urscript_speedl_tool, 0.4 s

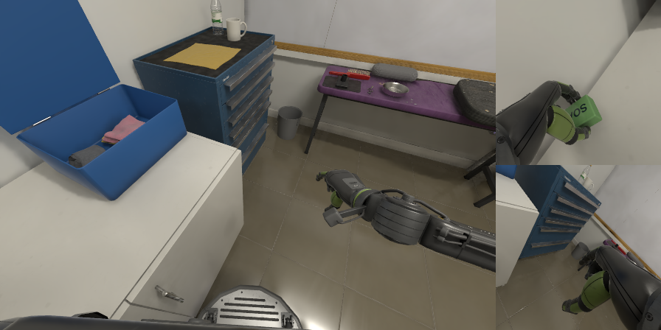R 218 456 292, -6 96 28, -12 -29 95, 54, tips 15 -1 125, 15 94 125, 7 43 74, -10 41 66, -21 39 60. L -859 459 115, -7 99 9, 62 12 -78, 47, tips 16 -17 124, 24 -79 125, 6 -79 125, -10 -43 56, -22 -42 50. Base. Head 3 49. Camera 519, 0 75 66, 100 0 0

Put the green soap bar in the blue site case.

speedl(in_tool([0.000, 0.000, 0.000, 0.00, 0.00, 0.00]), a=5) # right
rq_move(110) # right
set_thumb([0.000, 0.000, 0.000]) # right
set_index([0.000, 0.000, 0.000]) # right
set_middle([0.000, 0.000, 0.000]) # right
set_ring([0.000, 0.000, 0.000]) # right
set_little([0.000, 0.000, 0.000]) # right
speedl(in_tool([0.003, 0.003, -0.008, 0.01, -0.02, 0.00]), a=5) # left
rq_move(170) # left
set_thumb([0.000, 0.000, 0.000]) # left
set_index([0.000, 0.000, 0.000]) # left
set_middle([0.000, 0.000, 0.000]) # left
set_ring([0.000, 0.000, 0.000]) # left
set_little([0.000, 0.000, 0.000]) # left
set_base([0.000, 0.000, 0.000])
set_head([0.00, 0.00])
